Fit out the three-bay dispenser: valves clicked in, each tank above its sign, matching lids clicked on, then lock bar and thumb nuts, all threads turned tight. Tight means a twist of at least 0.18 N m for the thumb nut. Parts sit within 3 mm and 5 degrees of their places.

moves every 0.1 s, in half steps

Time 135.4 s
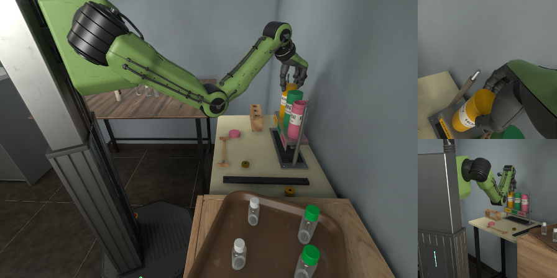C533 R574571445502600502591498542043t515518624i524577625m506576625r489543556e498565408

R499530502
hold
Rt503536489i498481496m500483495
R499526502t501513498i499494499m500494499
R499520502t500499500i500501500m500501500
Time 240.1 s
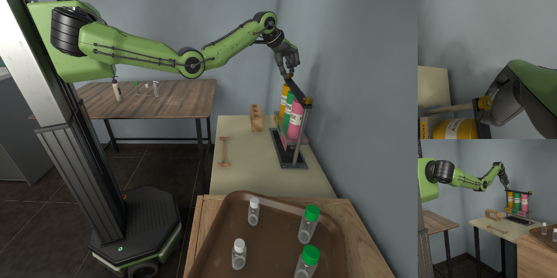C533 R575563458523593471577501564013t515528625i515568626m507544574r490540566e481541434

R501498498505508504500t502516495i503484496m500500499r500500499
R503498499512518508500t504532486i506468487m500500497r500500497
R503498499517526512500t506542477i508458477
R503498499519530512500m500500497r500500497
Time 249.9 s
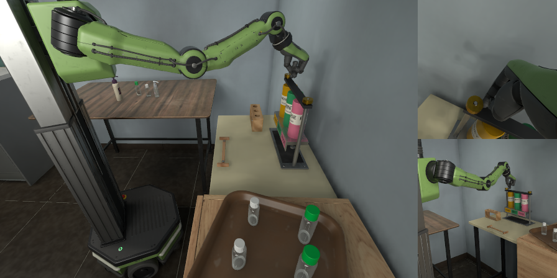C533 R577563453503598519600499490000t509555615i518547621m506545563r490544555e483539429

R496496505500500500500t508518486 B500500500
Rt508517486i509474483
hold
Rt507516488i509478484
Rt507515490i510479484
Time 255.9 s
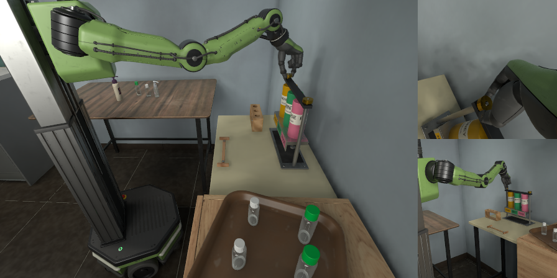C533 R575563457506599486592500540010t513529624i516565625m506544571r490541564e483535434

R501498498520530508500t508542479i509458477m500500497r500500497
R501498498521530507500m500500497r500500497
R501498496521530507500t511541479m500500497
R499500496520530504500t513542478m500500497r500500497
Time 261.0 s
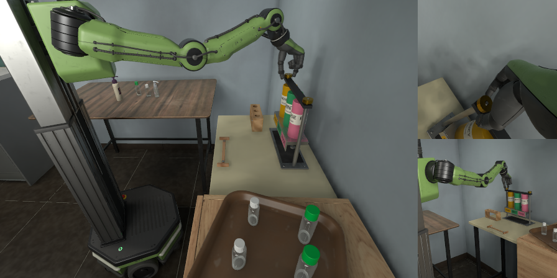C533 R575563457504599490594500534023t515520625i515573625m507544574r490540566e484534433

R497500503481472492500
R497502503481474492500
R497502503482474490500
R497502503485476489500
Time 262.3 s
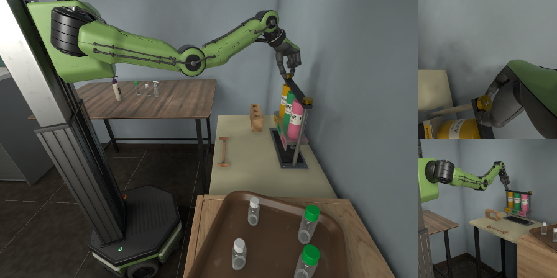C533 R575563457518595475581500558015t515526625i515569625m507544574r490540566e482539434

R500500500504504501500t500505500i500496500
R500500500505508504500t500507498i500493498
R503500499512518508500t502524492i503477492m500500498r500500498
R503500499517526512500t505538482i507463482m500500497r500500497
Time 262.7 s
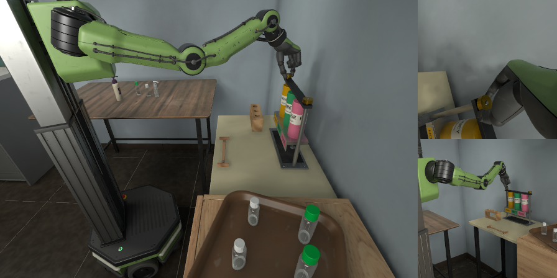C533 R575563457514597478585500552011t515529624i515566625m507544573r490540566e483537434

R503498499520530510500t506542478i508459478m500500497
R503498499520530508500t507543477m500500497r500500497
R501498496520530508500m500500497r500500497
R501498496521530507500t510542477m500500497
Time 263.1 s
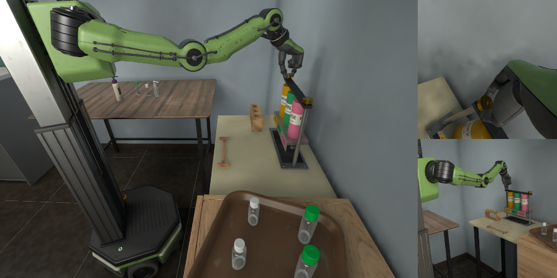C533 R575563457503600491594500533009t510531624i516566625m507544569r490540562e484534433

R501500496521532507500i507459478m500500497r500500497
R501500496522532505500
R501500496522532505500t515541478m500500497r500501497
R501500496522532503500
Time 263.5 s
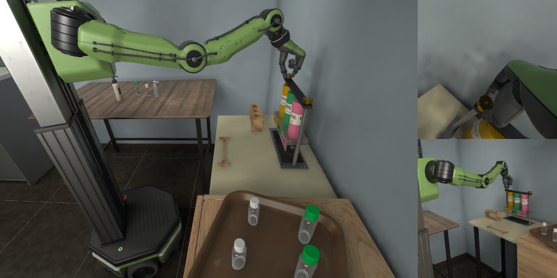C533 R575563457499600506599500510007t508532623i516565625m507544566r490541558e483536432

R500498500521530500500
R499498502519526500500t516540479m500501498r500501498
R501498504513518500500
hold
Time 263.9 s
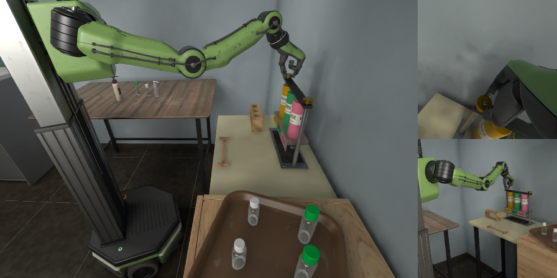C533 R575563456501598519600500492007t507533623i516565625m507545563r490542556e483539430

Rt519540478r499501500
R500500506500500500500t517539478i508464480
Rt507522487i507467481
R492500519
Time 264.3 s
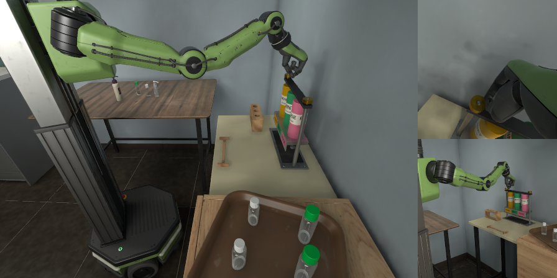C533 R576563454502598520599500489000t512551616i516556623m507545563r489543556e483539429

Ri507467480
Rt509522487i508465478
Ri508465478
R496496505500500500500
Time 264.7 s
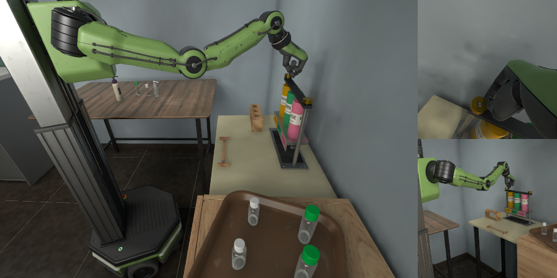C533 R576563455502598520599500490000t510553617i516556623m507545563r489543556e483539430

Rt509522486i508464478
hold
R493498508
R494498506
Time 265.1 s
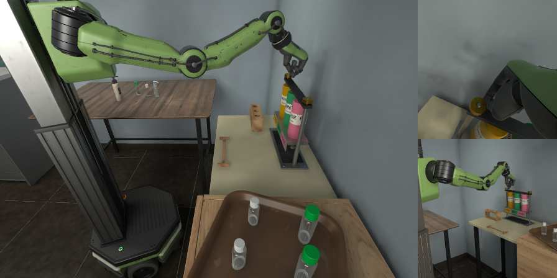C533 R577563454502598520599500489000t510553617i517555623m507545563r489543556e483539429

Rt510523486
R497496503500500500500
Rt510522485i508466478
Rt509522484
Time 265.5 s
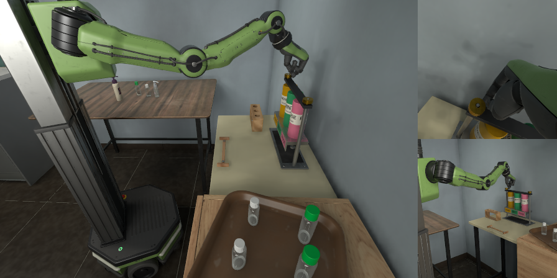C533 R577563454503598521599500488000t509553617i517553623m507545563r489543556e483538429

Ri508468479
Rt510521484i509469480
Rt509513490i507477487m500500502r501500501
Rt505490502i502501501m500498504r501499505
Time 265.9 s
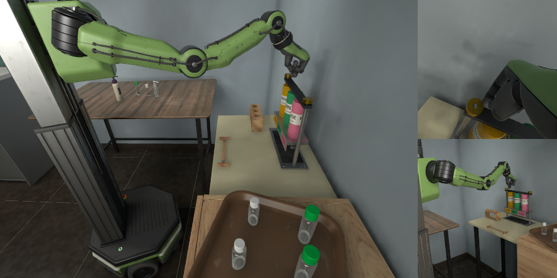C533 R577563453503598521599500487000t509555615i518547621m507545562r489543556e483538429

R492498512t502468507i500523507m500497508r501497507
Rt502466506i500528507m500499506r500499506
R495500511t503472505i500528505m499500506r500499505
Rt506483502i499511500m499501505
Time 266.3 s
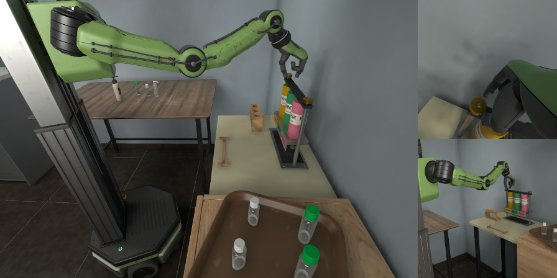C533 R576562455503598521599500488022t510523621i518575628m507543570r490541564e483539429

R500502500t504495502i499501499r500499502
R499500496t501500501i498496498
Rt500503501
hold
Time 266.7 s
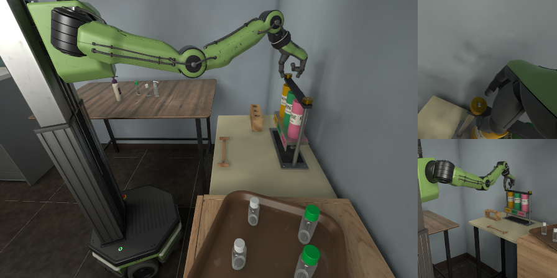C533 R576562454503598520599500488026t514518623i516574627m506544574r490540566e483539429

hold
Ri499499500
hold
R500500500t501501501
hold
R501500503
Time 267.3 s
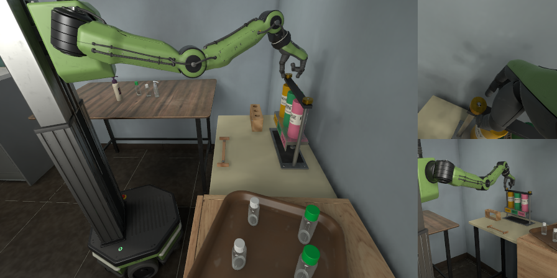C533 R576562454502598520599500488024t515520624i515574627m506544574r490540566e483539429

hold
hold
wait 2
R494496506500498500500
R490494512497496501500
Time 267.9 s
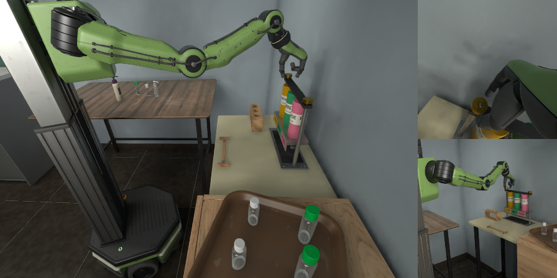C533 R576562455502598520599500489024t515520624i515574627m506544574r490540566e483539430

R493496510497496501500
hold
R499500502
R499498502500500500500
R499498502498498499500
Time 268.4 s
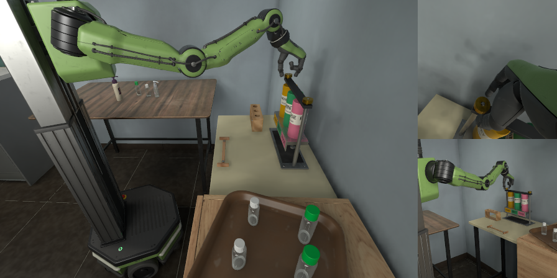C533 R575562456501598520600500491024t515520624i515574627m506544574r490540566e483539430

R499500504492488500500
R500502506484476499500
R500502506477468499500
R500504506477468499500
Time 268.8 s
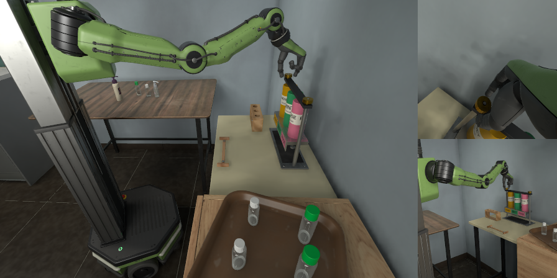C533 R575562457499600507600500509024t515520624i515574627m506544574r490540566e483536431

R500502506478468497500
R498504506478468495500
R498502506479468493500
R498502506481470494500
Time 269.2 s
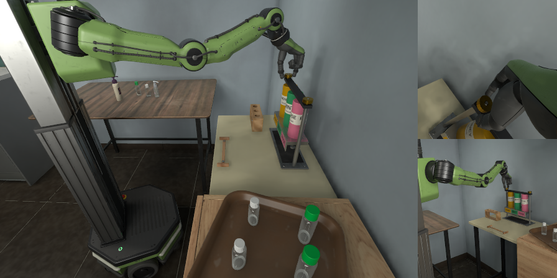C533 R575563457503600492595500531024t515520624i515574627m506544574r490540566e484534433

R498500506481470492500
R496500505480470492500
R496502505480470490500
R497502503482472490500
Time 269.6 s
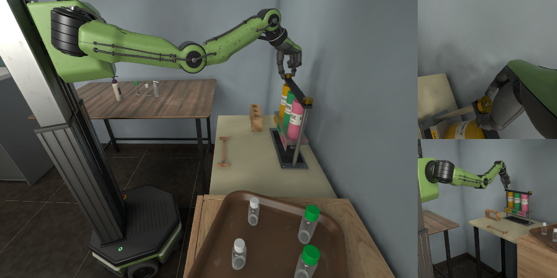C533 R575563458513597480586500551024t515520624i515574627m506544574r490540566e483536434

R497502501487482494500
hold
hold
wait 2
Rt500503500i499491499
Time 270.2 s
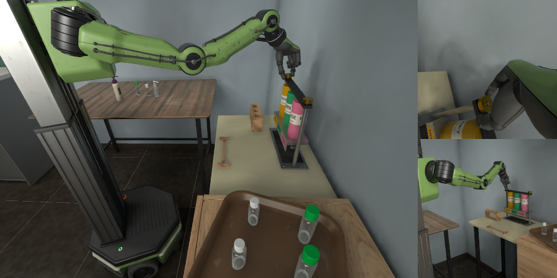C533 R575563458515596477583500556024t515520624i515574627m506544574r490540566e482538434

Rt500504500
Rt500504500i500491499
Rt500504500i500498500
Rt500504500
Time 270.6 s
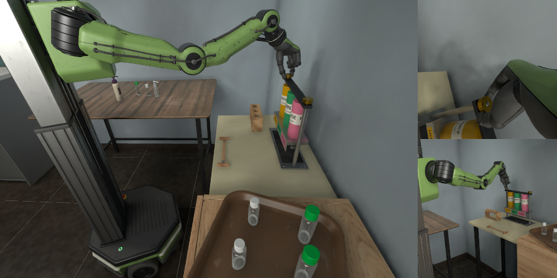C533 R575563458515596477583500556016t515525624i515567626m506544574r490540566e482538434

R501500498502502501500t500504500
R501500498506508502500t500504500
R501500498511516505500t500501500i501495499
R503498499516524509500t501516495i503479493m500500499r500500499
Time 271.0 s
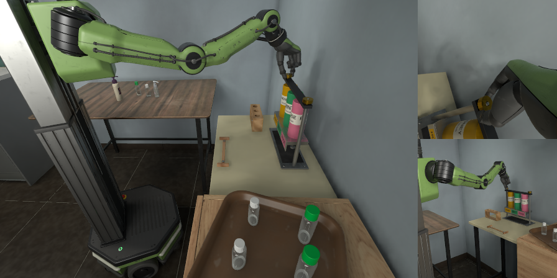C533 R575563458512597480586500551013t515527624i515567626m506544574r490540566e483537434

R503498499520528510500t504532487i507464484m500500497r500500497
R501498498520530508500t506542479i509456475
R499498497520530508500t507542479m500500497r500500497
R501498496519530506500m500500497r500500497
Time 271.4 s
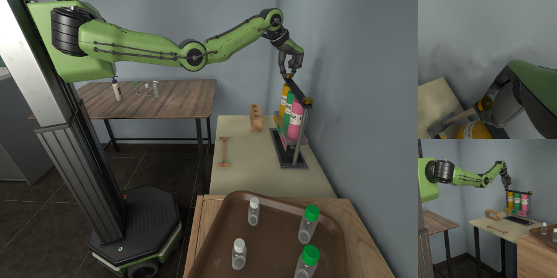C533 R575563458503600492595500531010t511529624i516565625m506544571r490540563e484534433

R501498496519530506500t511541479m500500497
R499498496520530504500m500500497r500500497
R499498496520530502500t514542479m500500497
R499498496520530502500m500500497r500501497
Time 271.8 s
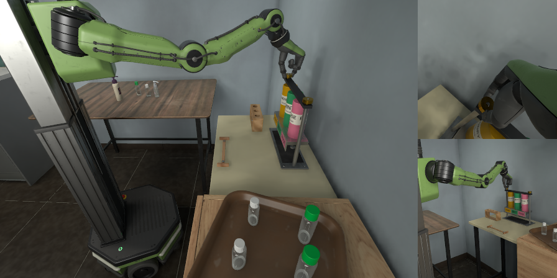C533 R575563458500600507599500511009t507530623i517564625m506544567r490540559e483536432

R499498496520528502500t517541479m500500497
R499498496519526500500t519541479m500500497
R499498496513518500500t521541478i508458476m500501498r500501499
hold
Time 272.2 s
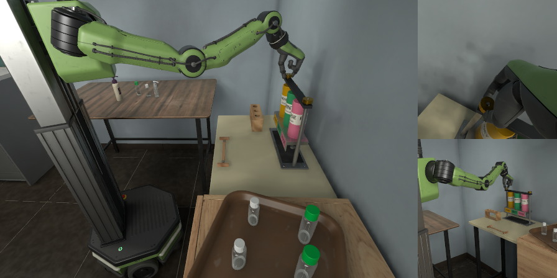C533 R575563458501598519600500493009t505531623i517564625m506544563r490541557e483539431

hold
Rt522541478r499501499
hold
Rt513523493i503477492
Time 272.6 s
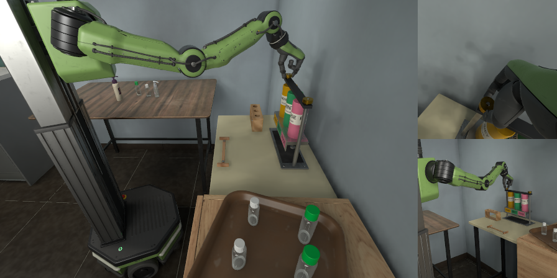C533 R575563458501598519600500493009t506530623i516564625m506545563r489543556e483539431

Rt499500500i500499500r501499501
Rt499499500i500502500
Rt499498500i499502500
Rt501497499i500503499
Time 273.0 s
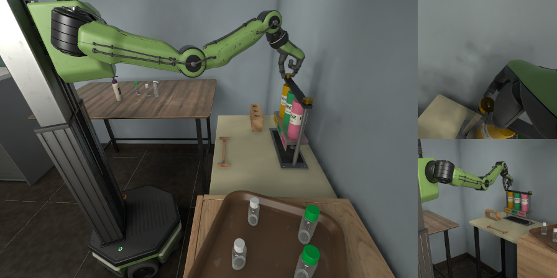C533 R575563458501598519600500493013t504528623i517567626m506545563r490542557e483539431

Rt504491500i500507500m500499503r500500502
Rt507491501i499508500m500499506r500499505
R501500498t508495502i499504500m500500506r500499505
R501500498i499500500m500500506r500499506
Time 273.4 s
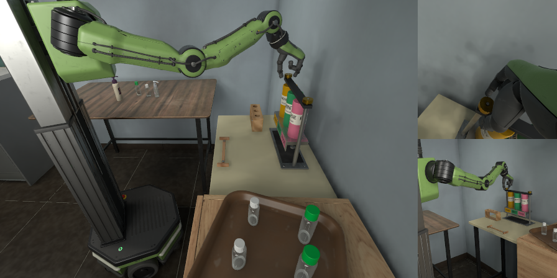C533 R575563458501598519600500492025t511519624i516574626m506544568r490541561e483539431

Rt503501501m500500505
Rt502501500m500499504r500500503
Rm500500502
Rm500500501
R499500502t501500500r500500501
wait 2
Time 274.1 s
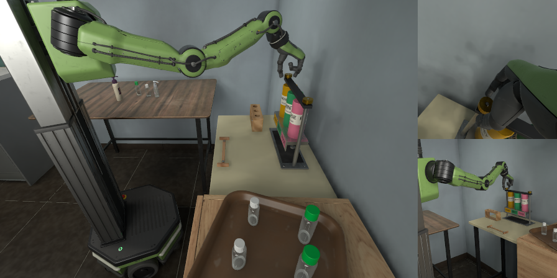C533 R575563458501598519600500492023t515520624i516573626m506543574r490540566e483539431

hold
hold
hold
R499500502
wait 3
R500480500t500492500i499508500
R497462501t500489500i499511500
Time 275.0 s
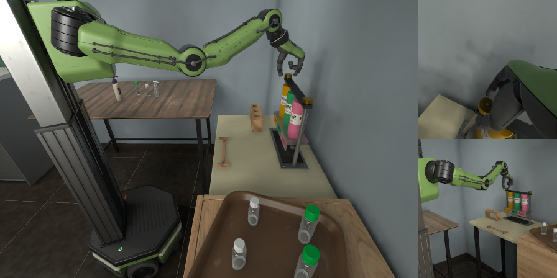C533 R575560458501598520600500493029t515517624i515577626m506543574r490540566e483538431

R485460502498498499500
R470474503496494501500
R456482507492486500500
R447484509487478500500
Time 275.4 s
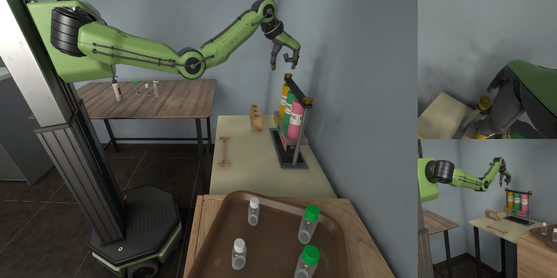C533 R568555459501599516600499500039t515510624i514584626m506544574r490540566e482541432

R445484508484474499500
R449484509484474499500
R446486511484474499500
R445486510485474500500
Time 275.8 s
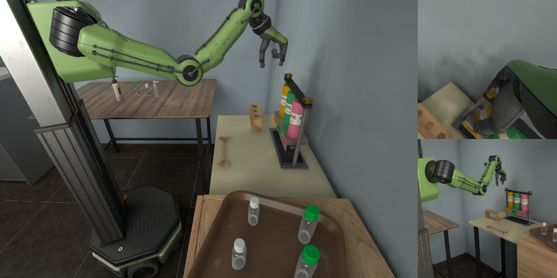C533 R557552460500600504598499519039t515510624i514584626m506544574r490540566e479547434

R441484509490480499500
R443484507494486500500
R463490505497492501500
hold
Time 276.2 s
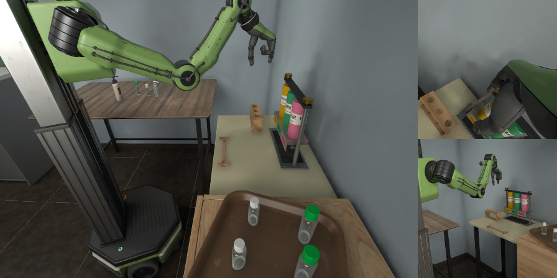C533 R547549461500600500596500528039t515510624i514584626m506544574r490540566e476551435

hold
hold
hold
hold
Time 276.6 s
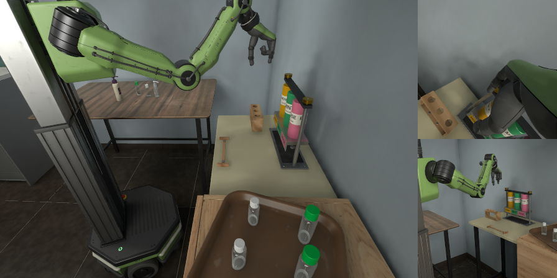C533 R548549461500600500596500527039t515510624i514584626m506544574r490540566e476551435

hold
hold
hold
hold
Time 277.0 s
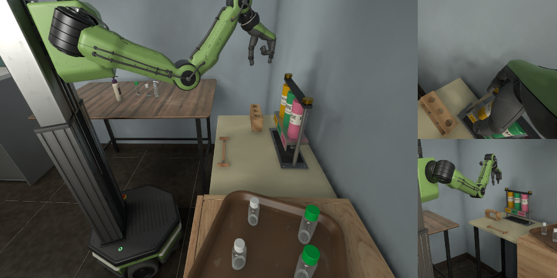C533 R548549461500600500596500527039t515510624i514584626m506544574r490540566e476551436

hold
hold
hold
hold
